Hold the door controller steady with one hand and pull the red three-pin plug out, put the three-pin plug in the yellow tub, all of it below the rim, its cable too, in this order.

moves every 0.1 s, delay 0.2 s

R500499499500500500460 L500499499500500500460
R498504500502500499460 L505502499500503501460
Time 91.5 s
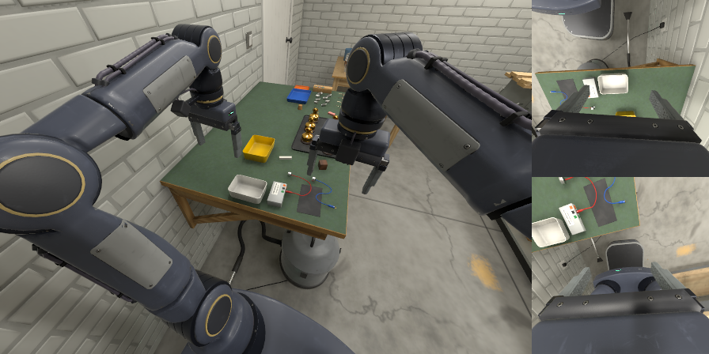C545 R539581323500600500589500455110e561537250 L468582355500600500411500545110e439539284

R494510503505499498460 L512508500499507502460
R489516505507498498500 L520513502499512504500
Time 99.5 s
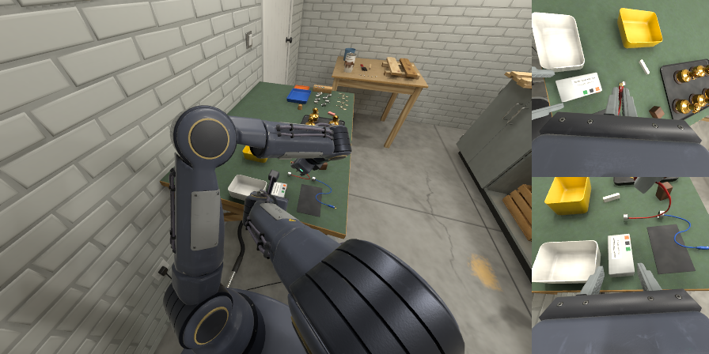C545 R506633354520568570596500473061e521546255 L524614382475576560562465571006e471545315

R492492502500500500540 L495473529513513500500
R497497500500500500538 L495476526512512500500
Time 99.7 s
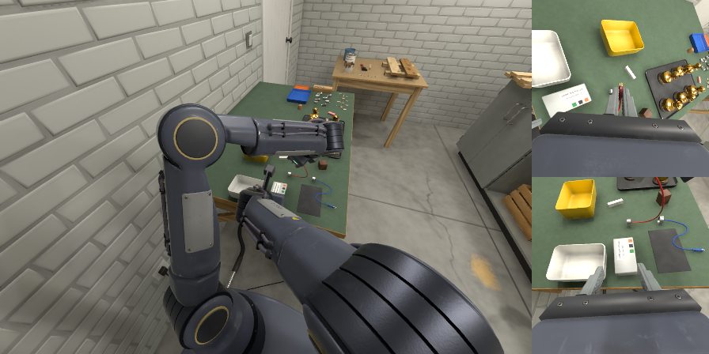C545 R502628354520568570596500473072e522546255 L523607390482568571570458558006e467544313

L497481519510509500500
L498486513507506500500
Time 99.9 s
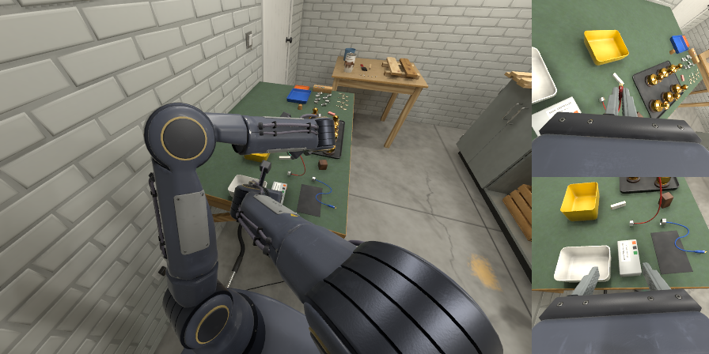C546 R501627355520568570596499473094e522546255 L522603394487564576573454550006e464544312

R501499499 L500493505503503500500
hold
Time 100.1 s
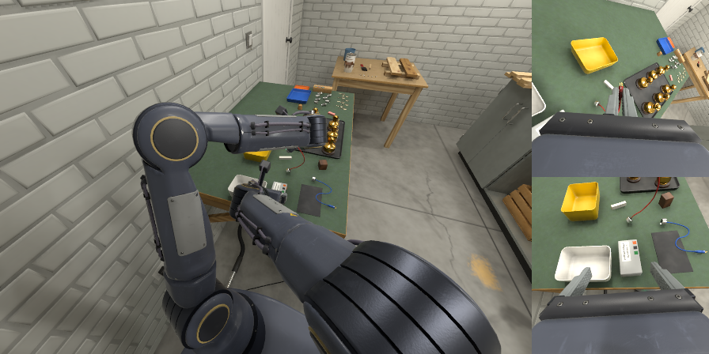C546 R501627355520568570596499473110e522546255 L522600398492559581576451543006e463543311

hold
hold
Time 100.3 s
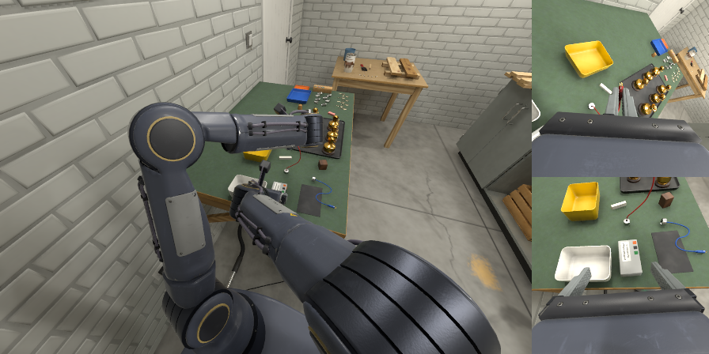C546 R501627355520568570596499473110e522546255 L521599399493557582577451541006e462543311

L495494511
L490488521
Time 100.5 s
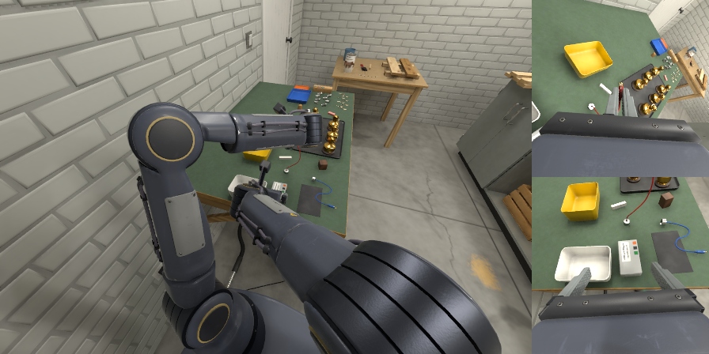C546 R501627355520568570596499473110e522546255 L521599399493557582577451541006e462543311

L490483520
L495477509
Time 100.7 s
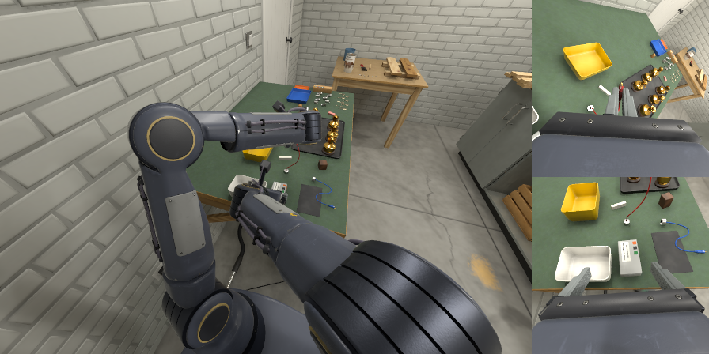C545 R501627355520568570596500473110e522546255 L519597404493558582577451541006e462544312

L498465504
L497456505
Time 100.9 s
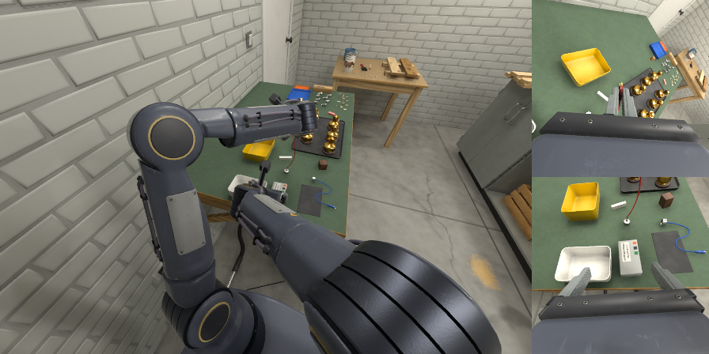C546 R501627355520568570596499473110e522546255 L518591407493557582577451541006e461544311

L492457511
L487466517
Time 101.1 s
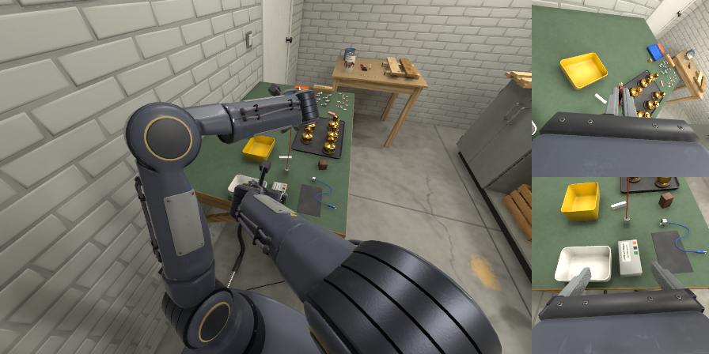C545 R501627355520568570596500473110e522546255 L517584408493557582577451541006e461543311

L482480524501500500500
L478489531
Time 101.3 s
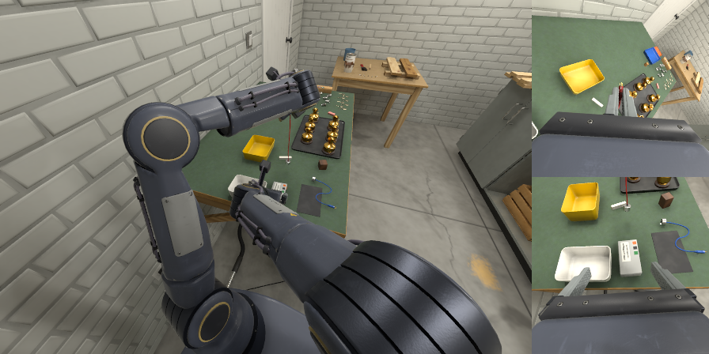C545 R501627355520568570596500473110e522546255 L515577411493558581577451541006e460543311

L473496537
L470498541
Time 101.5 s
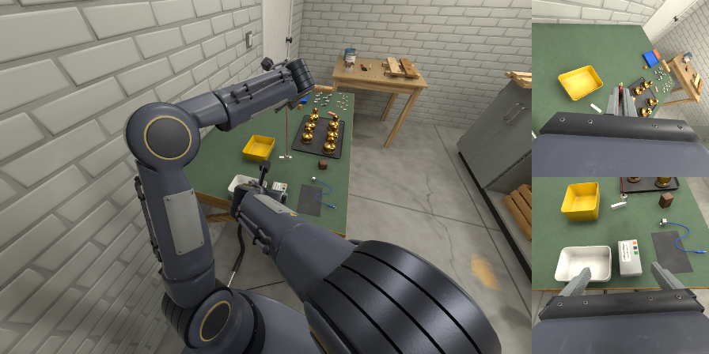C545 R501627355520568570596499473110e522546255 L510575417493557582577451541006e460544313

L468498544
L467499544
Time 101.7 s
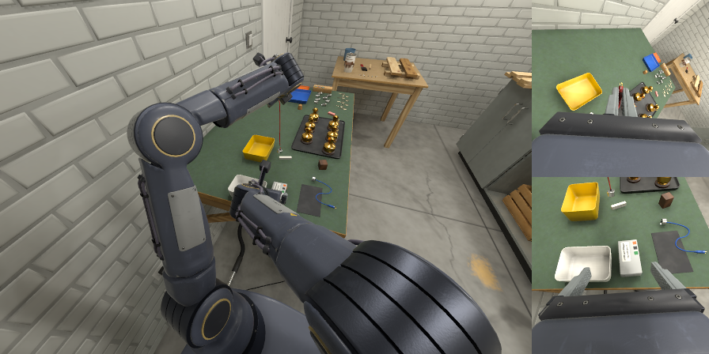C546 R501627355520568570596499473110e522546255 L504575426493557582577451541006e460546316

L471503539
L475508534
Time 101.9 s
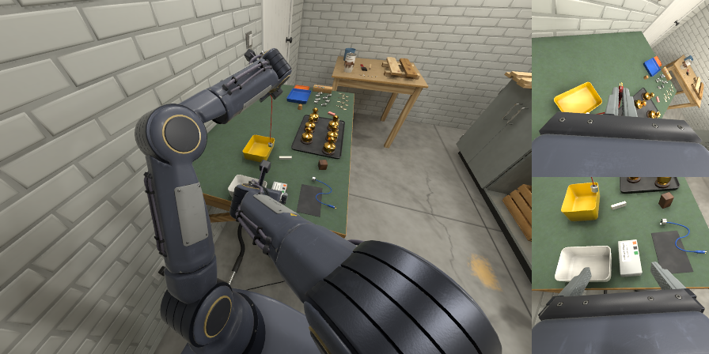C546 R501627355520568570596500473110e522546255 L497575435493557582577451541006e460550321

L481516526
L485524521e495515516
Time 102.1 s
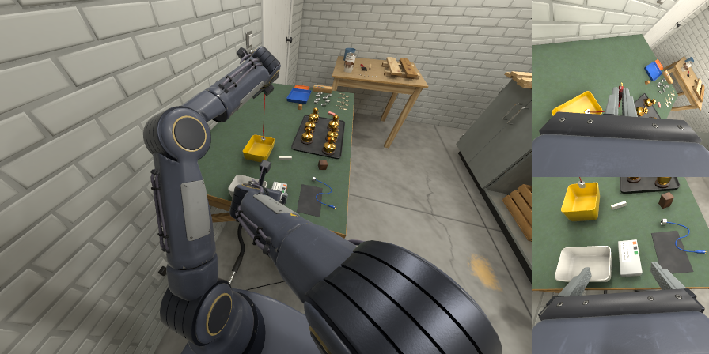C546 R501627355520568570596500473110e522546255 L491577444493557582577451541006e460553326

L490531513
L494535506499500501500
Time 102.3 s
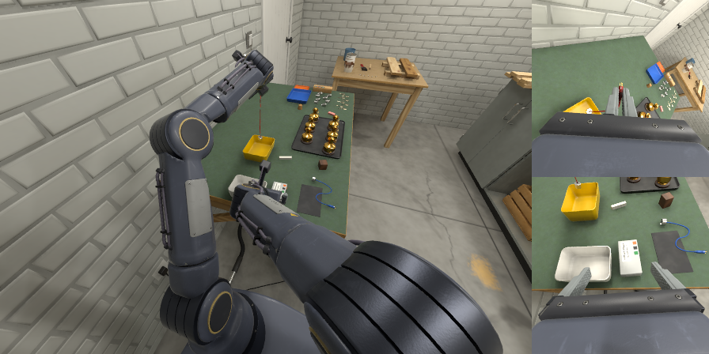C546 R501627355520568570596500473110e522546255 L488581448493557582577450541006e459556329

L498535490495501502500
L502534477490502504500
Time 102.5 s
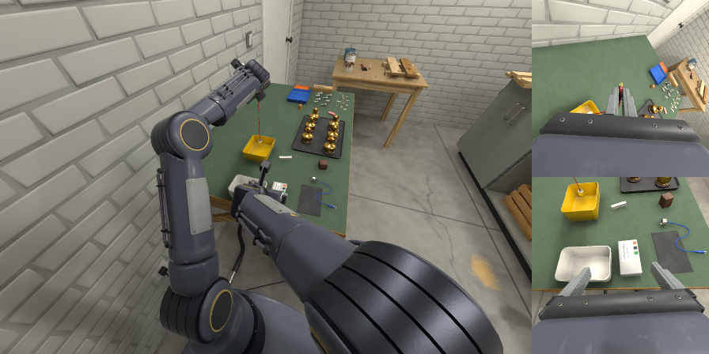C546 R501627354520568570596499473110e522546255 L487591449493558581577452541006e458558330

L505535473487503505500
L510538478486503505500
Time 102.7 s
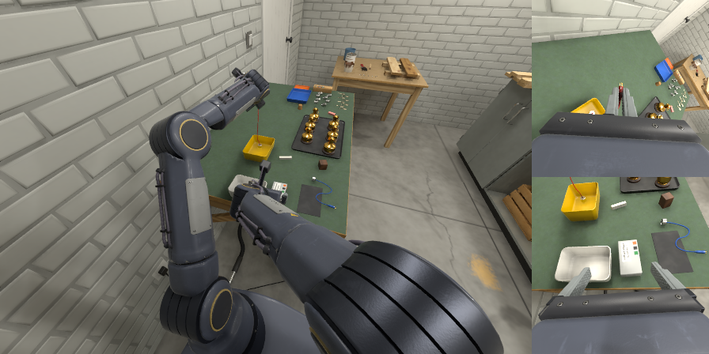C546 R501627354520568570596499473110e522546255 L487596445493562578579455543006e457557329

L513542484486503505500
L515540489487503505500
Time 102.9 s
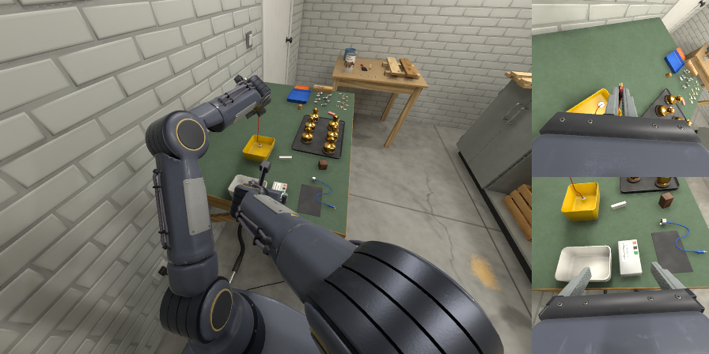C546 R501627355520568570596500473110e522546255 L489604441492569572581463545006e457557330

L511528493491502504500
L506516496494501502500
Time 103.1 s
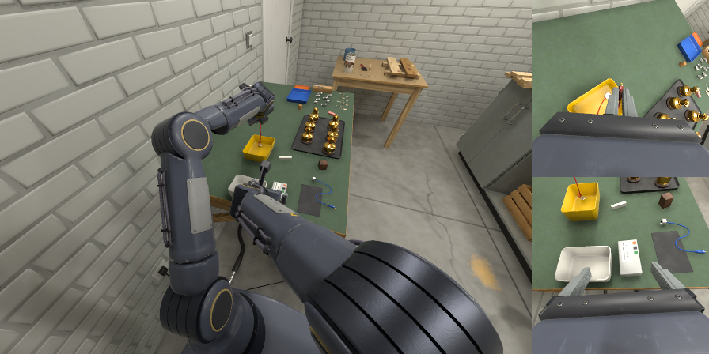C546 R501627355520568570596499473110e522546255 L491613439491575565583470546006e459560332

L502504498
hold
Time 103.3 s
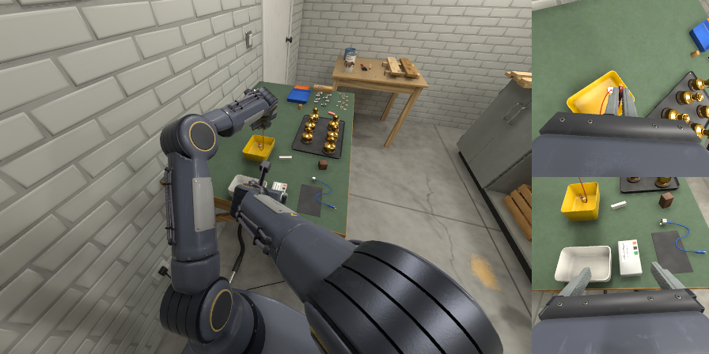C546 R501627355520568570596500473110e522546255 L493617438490578562584473547006e460561334

hold
hold
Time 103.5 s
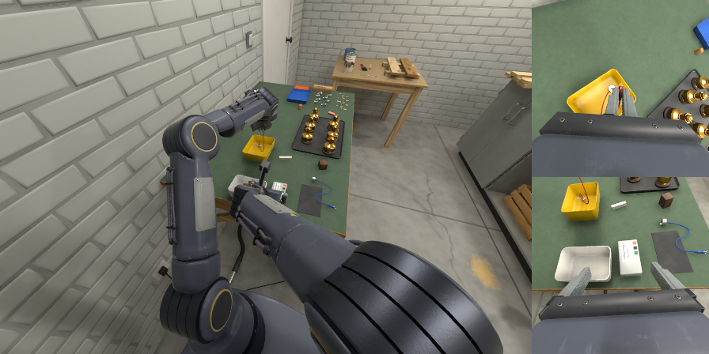C546 R501627355520568570596499473110e522546255 L493617438490579561584474547006e461562334

hold
L497514499495497502500
L495529498490495504500
L493540497488493505500
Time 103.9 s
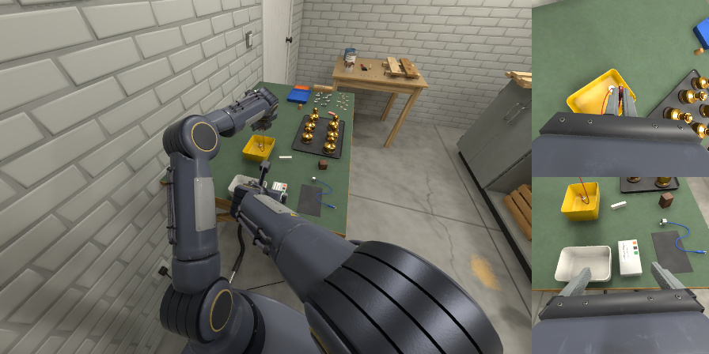C546 R501627355520568570596499473110e522546255 L493617438490579561584474547006e461563335

L492540494489493505500
L492539491493494503500
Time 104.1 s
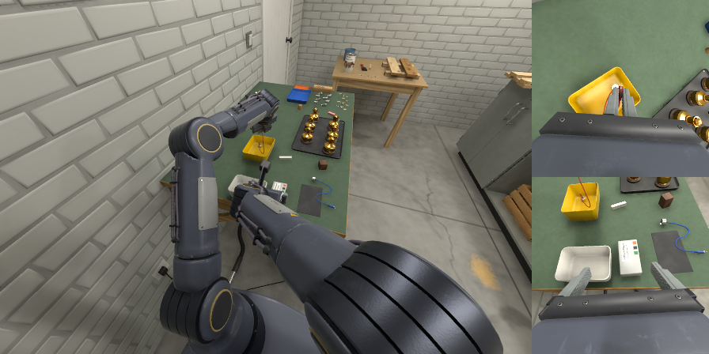C546 R501627355520568570596499473110e522546255 L492625438485583553583481553006e464567339

L493536490497494501500
L494529491499495500500
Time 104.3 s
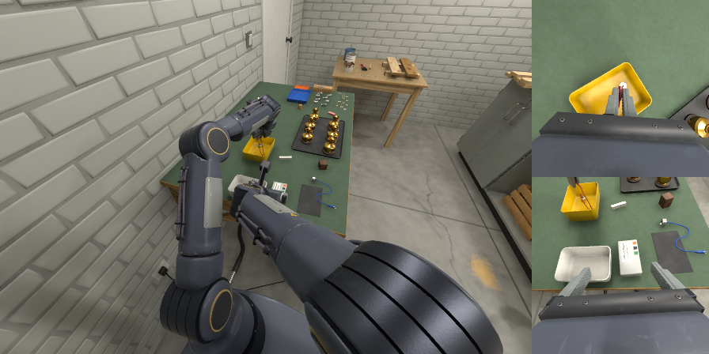C546 R501627355520568570596500473110e522546255 L490633437480587546580488558006e466571341

L496522493500496500500e497506504
L497512496
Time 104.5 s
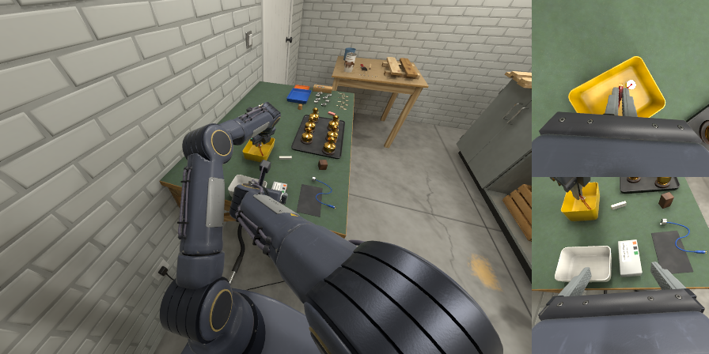C546 R501627354520568570596499473110e522546255 L488641435478587544578489562006e466571342

hold
hold
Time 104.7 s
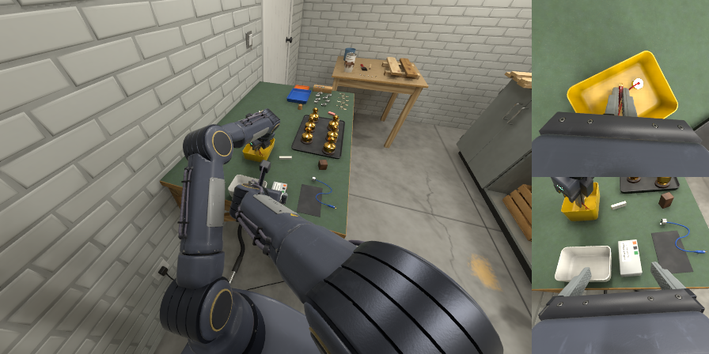C546 R501627354520568570596499473110e522546255 L487645434477587543576489564006e465572343

L501499498500500500513
hold
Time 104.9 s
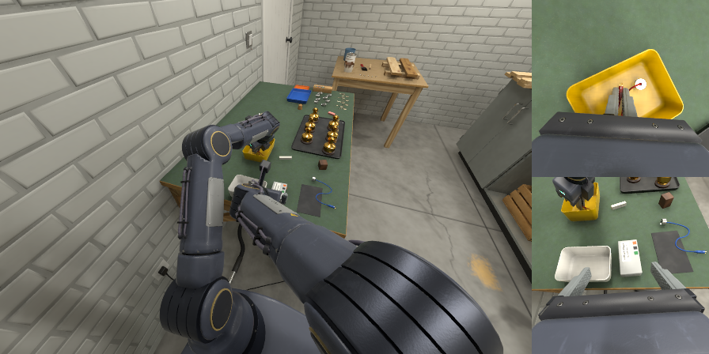C546 R501627355520568570596500473110e522546255 L487645434477587543576489564006e465572343

hold
hold
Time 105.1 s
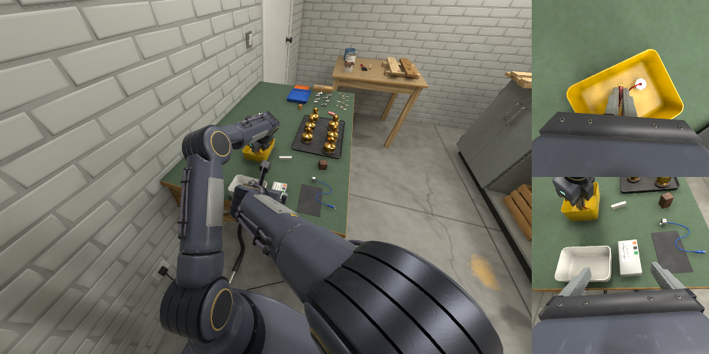C546 R501627355520568570596499473110e522546255 L487645434477587543576489564006e465572343

hold
hold
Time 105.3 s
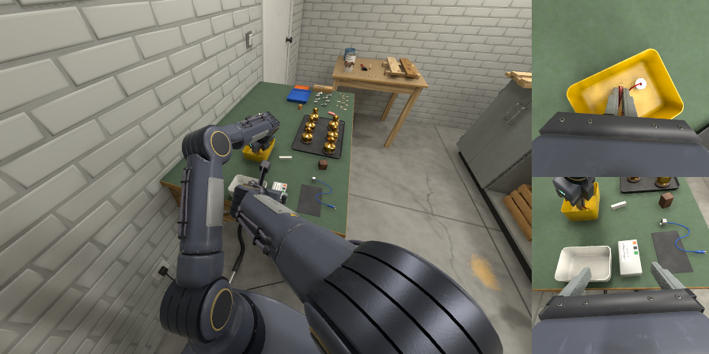C546 R501627355520568570596499473110e522546255 L487645434477587543576489564019e465572343

hold
L501491498
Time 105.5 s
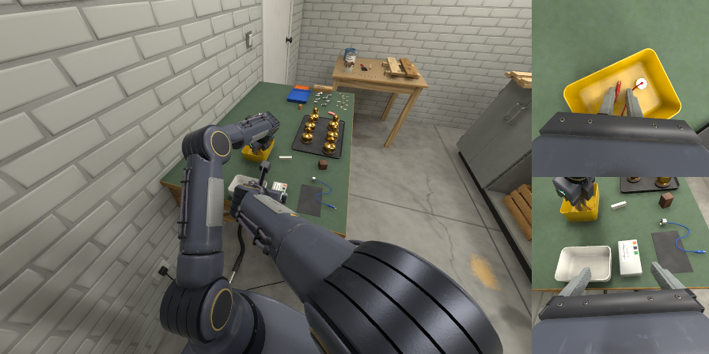C546 R501627355520568570596499473110e522546255 L487645434477587543576489564019e465572343

L501479497
L503465495
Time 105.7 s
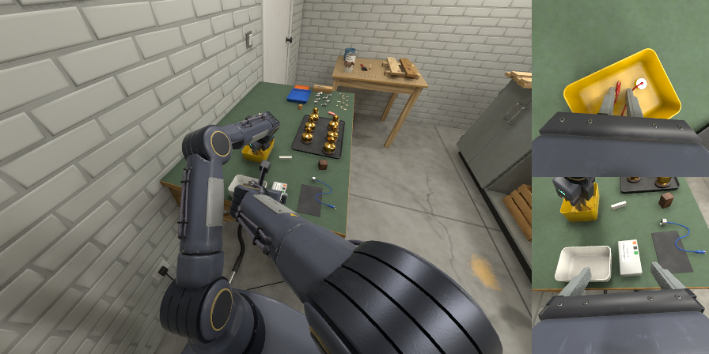C546 R501627355520568570596499473110e522546255 L487645434476587543576489564019e465572342

L504459492500500500540
L505457490500500500540
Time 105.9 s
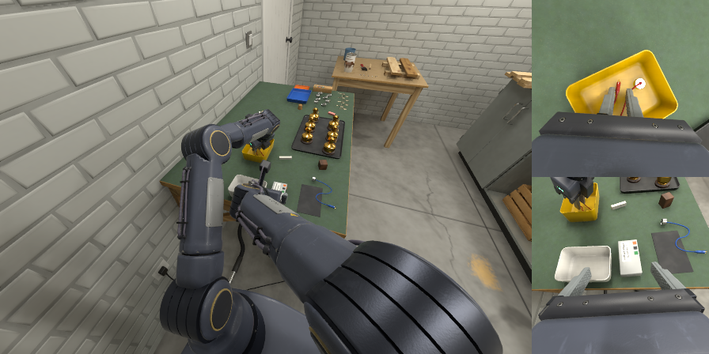C546 R501627354520568570596499473110e522546254 L488640434477587543576489564019e465570341

L505462489500500500540
L505469489500500500540
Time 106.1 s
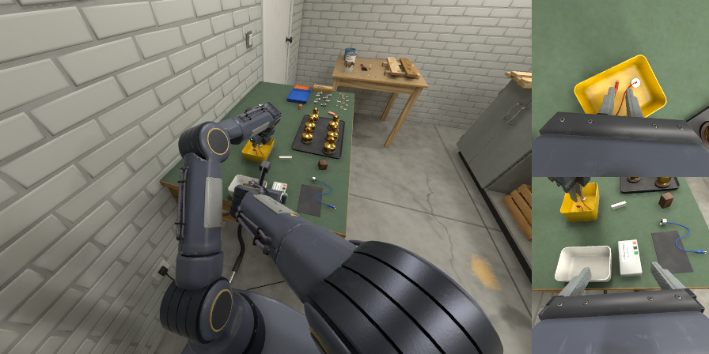C546 R501627355520568570596499473110e522546255 L489632432477587543576489564020e465566338

L504478491500500500539
L503487494
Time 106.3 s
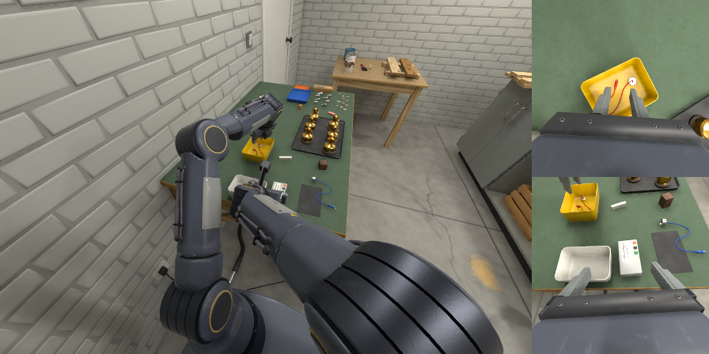C546 R501627355520568570596499473110e522546255 L490625430477587544576489564048e465564336

L502492496
hold
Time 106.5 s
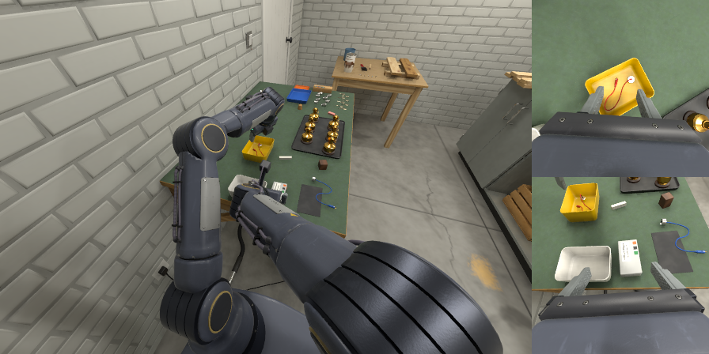C546 R501627355520568570596499473110e522546255 L490621429477587543576489563069e465563335

hold
hold
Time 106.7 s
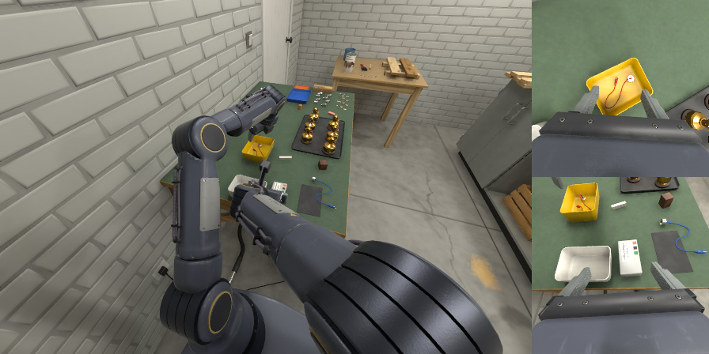C546 R501627355520568570596499473110e522546255 L491620428477587543576489563080e465562335

hold
hold
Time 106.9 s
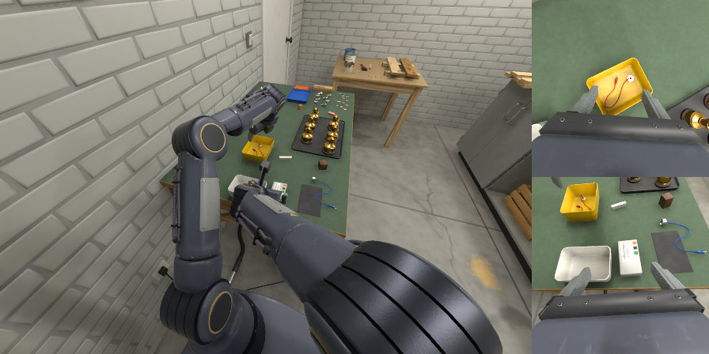C546 R501627355520568570596499473110e522546255 L491620428477587543576489563080e465562335

hold
hold
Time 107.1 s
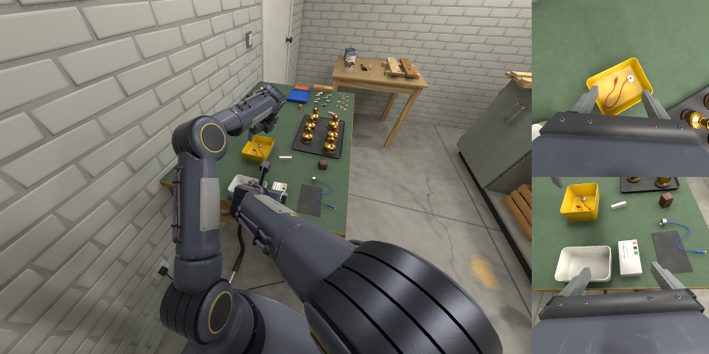C546 R501627355520568570596499473110e522546255 L491620428477587543576489563080e465562335

hold
hold
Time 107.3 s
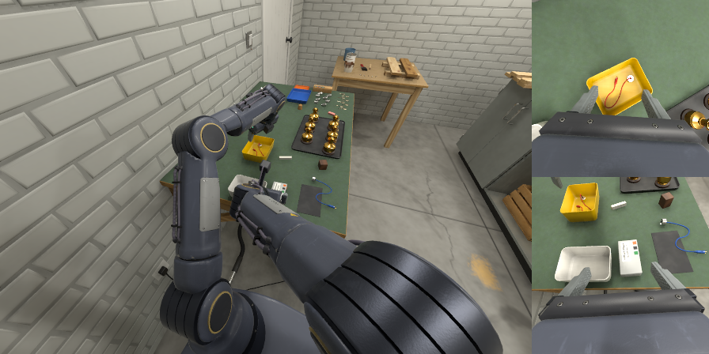C546 R501627355520568570596499473110e522546255 L491620428477587543576489563080e465562335

hold
hold
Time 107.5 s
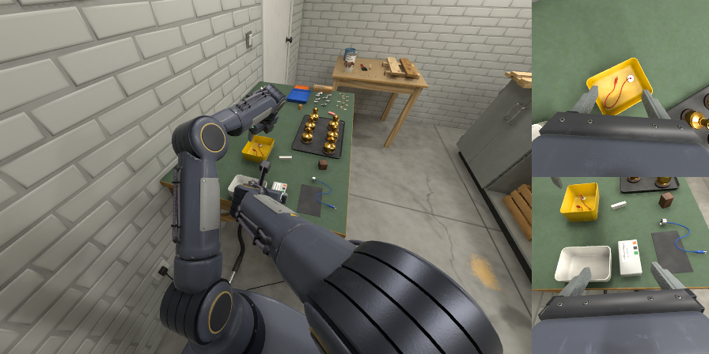C546 R501627355520568570596499473110e522546255 L491620428477587543576489563080e465562335

hold
hold
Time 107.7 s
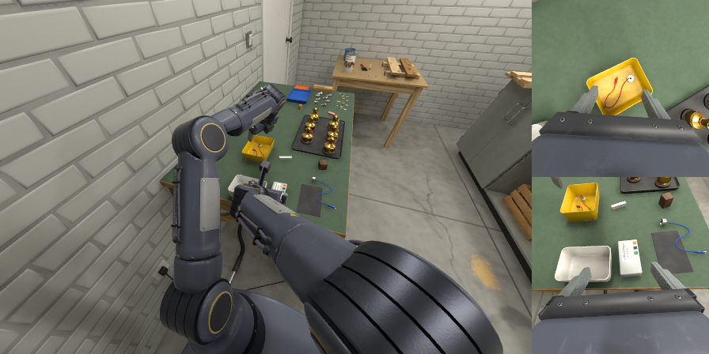C546 R501627355520568570596499473110e522546255 L491620428477587543576489563080e465562335

hold
hold
